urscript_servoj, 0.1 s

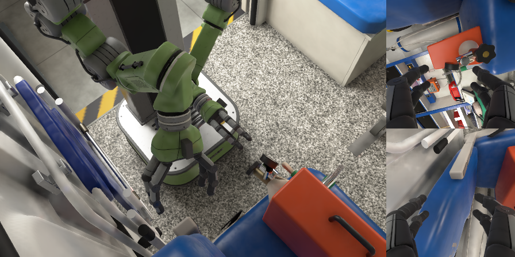R joints -10 -33 82 88 101 133 42, 497 -251 1001, 51 -41 -76, 24 91 -33, 93, tips 18 -54 147, 18 54 147, -18 54 147, -18 -54 147. L joints -74 -15 9 62 -70 -94 133, 391 4 683, 100 4 0, -2 34 -94, 84, tips 18 50 147, 18 -50 147, -18 -50 147, -18 51 147. Torso joints 629. Camera 700 -303 1740, -37 19 -91, 62 78 -9
servoj([-0.1689, -0.5821, 1.4392, 1.5391, 1.7584, 2.3173, 0.7364]) # right
rq_move(68) # right
set_thumb([0.018, -0.054, 0.147]) # right
set_index([0.018, 0.054, 0.147]) # right
set_middle([-0.018, 0.054, 0.147]) # right
set_ring([-0.018, -0.054, 0.147]) # right
servoj([-1.2856, -0.2578, 0.1641, 1.0827, -1.2140, -1.6374, 2.3152]) # left
rq_move(85) # left
set_thumb([0.018, 0.050, 0.147]) # left
set_index([0.018, -0.050, 0.147]) # left
set_middle([-0.018, -0.050, 0.147]) # left
set_ring([-0.018, 0.051, 0.147]) # left
set_torso([0.629])

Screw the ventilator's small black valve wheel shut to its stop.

servoj([-0.1673, -0.5775, 1.4520, 1.5285, 1.7533, 2.3251, 0.7268]) # right
set_thumb([0.018, -0.055, 0.147]) # right
servoj([-1.2872, -0.2709, 0.1716, 1.1000, -1.2109, -1.6365, 2.3026]) # left
set_torso([0.602])
